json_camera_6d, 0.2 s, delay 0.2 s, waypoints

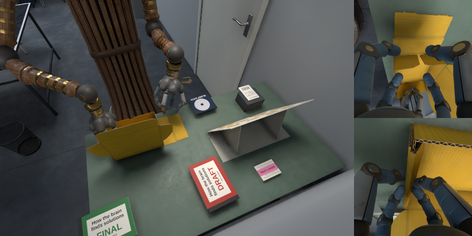R -337 122 905, 17 80 57, 92 8 -39, 22, tips 0 -29 173, 7 6 177, -4 12 172, -27 -8 174. L -48 -59 941, -14 83 53, 94 29 -20, 76, tips 0 48 179, 48 0 179, 0 -47 179, -48 0 179. Base. Camera 849, -2 -58 -81
{"right": {"position": [-0.337, 0.122, 0.905], "rotation": [0.355, -0.594, 0.722, 0.919, 0.080, -0.386], "gripper": 0.022, "thumb": [0.000, -0.029, 0.173], "index": [0.007, 0.006, 0.177], "middle": [-0.004, 0.012, 0.172], "ring": [-0.027, -0.008, 0.174]}, "left": {"position": [-0.048, -0.059, 0.941], "rotation": [0.316, -0.472, 0.823, 0.938, 0.287, -0.196], "gripper": 0.076, "thumb": [0.000, 0.048, 0.179], "index": [0.048, 0.000, 0.179], "middle": [0.000, -0.047, 0.179], "ring": [-0.048, 0.000, 0.179]}, "base": [0.000, 0.000, 0.000]}

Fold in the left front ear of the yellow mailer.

{"right": {"position": [-0.336, 0.127, 0.912], "rotation": [0.358, -0.596, 0.718, 0.919, 0.089, -0.384], "gripper": 0.008, "thumb": [0.000, -0.013, 0.164], "index": [-0.031, 0.000, 0.144], "middle": [0.000, -0.014, 0.152], "ring": [0.005, 0.000, 0.154]}, "left": {"position": [0.000, -0.038, 0.983], "rotation": [0.342, -0.398, 0.851, 0.926, 0.297, -0.233], "gripper": 0.076, "thumb": [0.000, 0.048, 0.179], "index": [0.048, 0.000, 0.179], "middle": [0.000, -0.048, 0.179], "ring": [-0.048, 0.000, 0.179]}, "base": [0.000, 0.000, 0.001]}
